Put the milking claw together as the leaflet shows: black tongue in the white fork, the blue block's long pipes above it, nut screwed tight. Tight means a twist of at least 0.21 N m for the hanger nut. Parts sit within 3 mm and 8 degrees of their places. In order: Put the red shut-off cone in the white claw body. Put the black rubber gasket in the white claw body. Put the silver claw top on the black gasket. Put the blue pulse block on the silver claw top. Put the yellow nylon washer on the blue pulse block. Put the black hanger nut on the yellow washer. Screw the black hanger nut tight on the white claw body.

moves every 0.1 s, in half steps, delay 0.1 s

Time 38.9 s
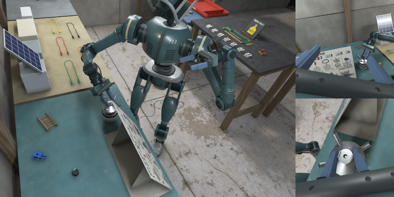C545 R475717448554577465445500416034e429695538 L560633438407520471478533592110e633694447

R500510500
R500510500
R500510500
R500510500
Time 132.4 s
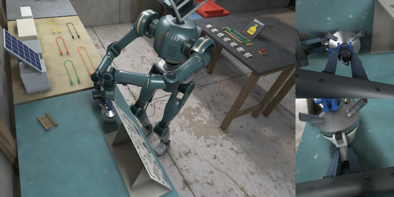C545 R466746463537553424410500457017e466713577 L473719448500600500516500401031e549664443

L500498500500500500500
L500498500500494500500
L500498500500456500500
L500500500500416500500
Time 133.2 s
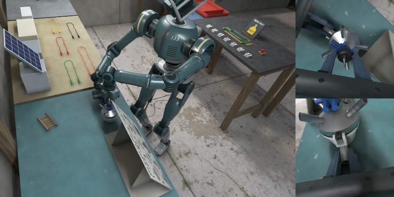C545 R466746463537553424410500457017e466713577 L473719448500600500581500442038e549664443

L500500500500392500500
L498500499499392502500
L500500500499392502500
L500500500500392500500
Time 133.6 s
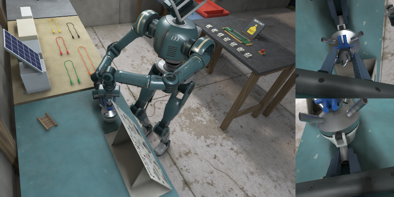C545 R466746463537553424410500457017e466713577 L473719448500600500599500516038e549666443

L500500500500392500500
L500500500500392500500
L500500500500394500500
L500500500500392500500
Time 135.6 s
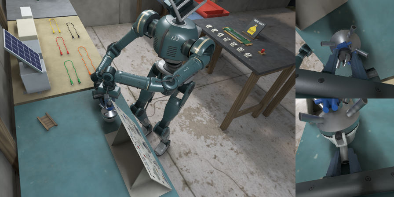C545 R466746463537553424410500457017e466713577 L473719449500600500403500524029e548672445

L500500500500544500495
L500500500500582500500
L500500500500602500500
L500500500500608500500
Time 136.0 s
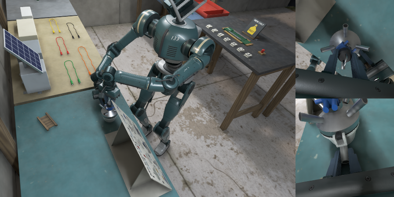C545 R466746463536553423410500457017e466713577 L473719448500600500420500560029e548671444

L500500500500608500500
L500500500500608500500
L500500500500608500500
L500500500500608500500
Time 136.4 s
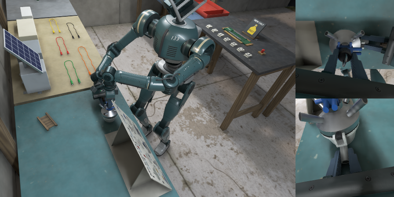C545 R466746463536553423410500457017e466713577 L473719448500600500485500599029e549669444

L499500502500608500500
L499500502500608500500
L499500502500608500500
L500500500500608500500
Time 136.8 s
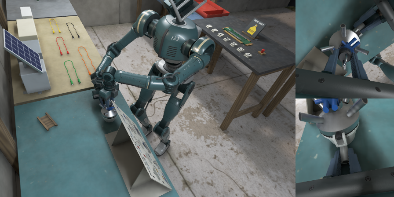C545 R466746463536553423410500457017e466713577 L473719448500600500559500581029e549667443

L500500500501608498500
L500500500501608498500
L502500501500608500500
L502500501500608500500
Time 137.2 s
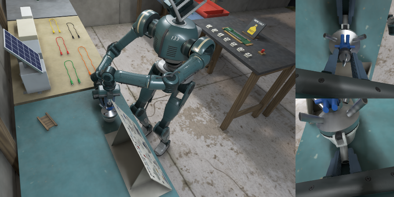C545 R466746463537553423410500457017e466713577 L473719448500600500599500515029e548666443

L502500501501608498500e499502502
L500500500499608497500
L502500501498608499500
R500500500 L500500500500500500500
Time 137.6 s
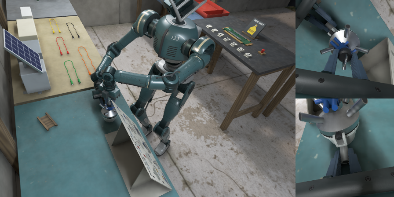C545 R466746463536553423410500457017e466713577 L473719448500600500581500441030e549665443

hold
hold
hold
hold
L501500498500500500490
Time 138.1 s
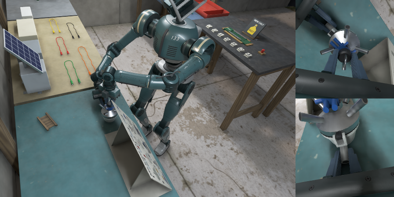C545 R466746463537553424410500457017e466713577 L473719449500600500586500449029e549665443

hold
hold
L500500500500504500500
L500500500500510500500
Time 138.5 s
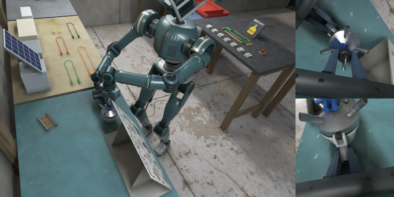C545 R466746463536553424410500457017e466713577 L473719448500600500586500449029e549665443

L500500500500516500500
L500500500500520500500
L500500500500520500500
L500500500500520500500
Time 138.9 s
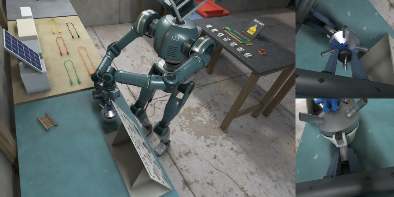C545 R466746462536553423410500457017e466713577 L473719448500600500580500440029e549665443

L500500500500520500500
L500500500500520500500
L500500500500516500500
L500500500500512500500
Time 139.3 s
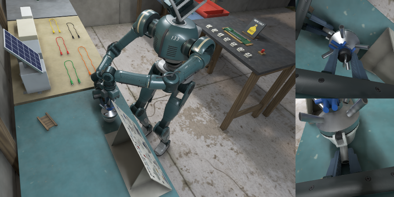C545 R466746463536553423409500458017e466713577 L473719448500600500572500430029e549665443

L500500500500508500500
L500500500500508500500
L500500500500508500500
L500500500500508500500
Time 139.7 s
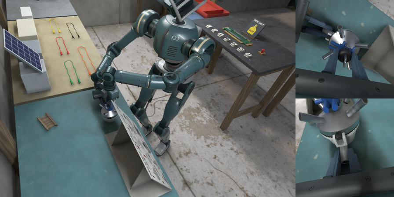C545 R466746463536553423410500457017e466713577 L473719448500600500568500426029e549665443

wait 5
L499502502
hold
hold
L499502502500508500500
L499502502500516500500
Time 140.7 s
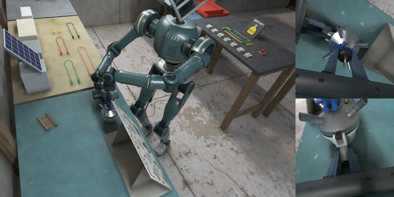C545 R466746463536553423410500457017e466713577 L473719448500600500566500425029e549665443

L500502500500518500500
L500502500500518500500
L500502500500518500500
L499502502500518500500
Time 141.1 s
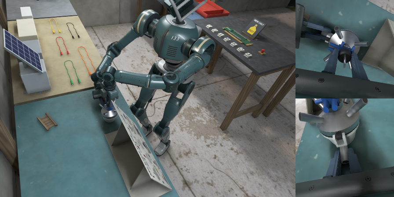C545 R466746463536553423409500458017e466713577 L473719449500600500558500418029e549665443

hold
hold
hold
L500502500500510500500
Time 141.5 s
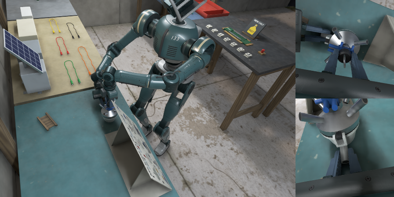C545 R466746463536553423409500458017e466713577 L473719449500600500552500414029e549665443

L500502500500518500500
hold
L498502499500506500500
hold
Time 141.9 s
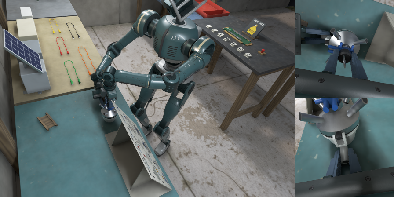C545 R466746463536553423409500458017e466713577 L474719449500600500545500411028e549664443

hold
R500500500500498500525 L499502502500502500518
hold
hold
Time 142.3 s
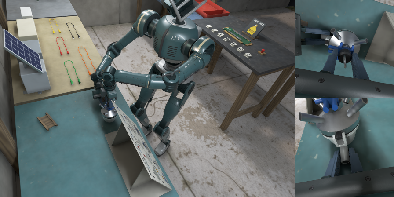C545 R466746463536553423409500458026e466713577 L473720449500600500545500411037e549664443

hold
hold
hold
R499496502 L501494498
R493480516 L499470497
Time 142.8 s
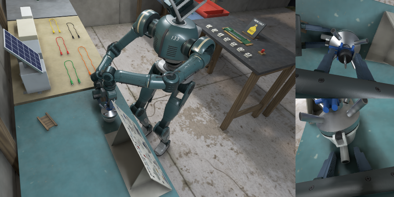C545 R466746463536553423410500457042e466713577 L473720449500600500544500410046e548665443

R485458535 L498440499
R475438550 L498414499
R471424559 L500402500
R472416558 L500414500
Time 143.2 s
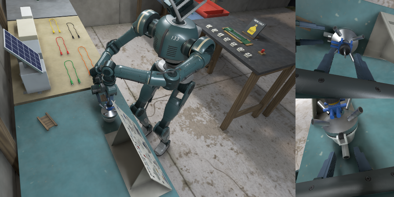C545 R463738469536553423410500457042e462709584 L473709449500600500544500410046e548659442

R476418553 L500436500
R480430539 L500466500
R485448528
R493472515
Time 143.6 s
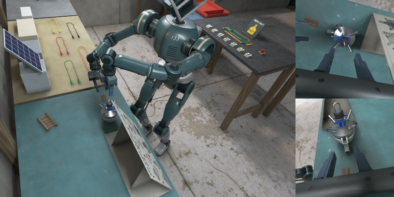C545 R458721480536553423410500457042e457701594 L473694449500600500544500410046e548652443

hold
hold
hold
hold
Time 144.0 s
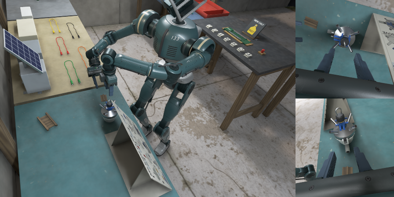C545 R457718482536553424410500457042e456699596 L473694449500600500544500410046e548652443

hold
hold
hold
hold
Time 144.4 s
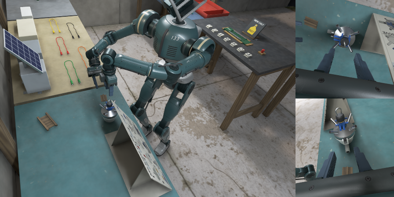C545 R457718482537553424410500457042e457699596 L473694449500600500544500410046e548652443

hold
hold
hold
hold
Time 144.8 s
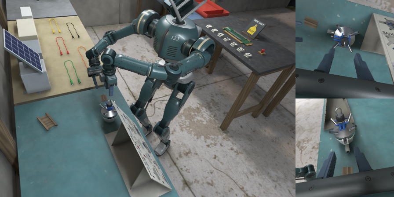C545 R457718482537553424410500457042e457699596 L473695449500600500544500410046e548652443

done
